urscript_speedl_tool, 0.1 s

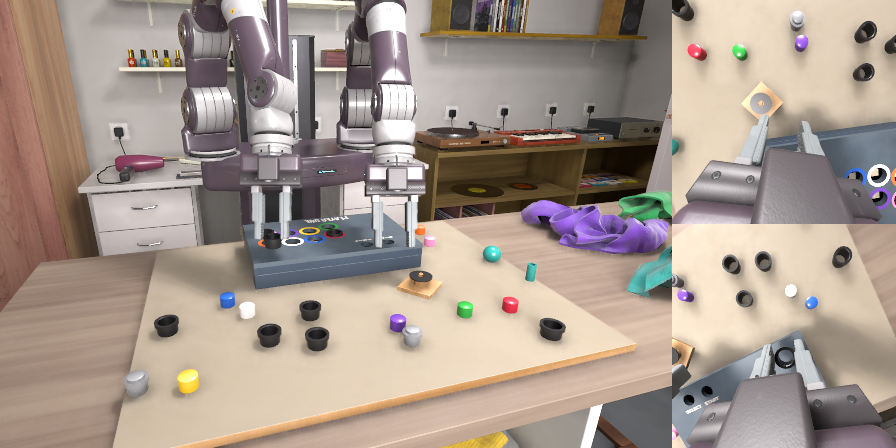R -102 250 643, 0 93 -36, -100 0 0, 30. L 97 268 654, 1 93 -36, -100 1 1, 42. Base. Camera 353, 0 34 94, 100 0 0

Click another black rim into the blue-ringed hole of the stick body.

speedl(in_tool([-0.119, -0.051, -0.044, 0.00, 0.00, 0.00]), a=5) # right
rq_move(200) # right
speedl(in_tool([0.137, -0.175, 0.078, 0.11, 0.15, -0.28]), a=5) # left
rq_move(140) # left
set_base([0.000, 0.000, 0.00])
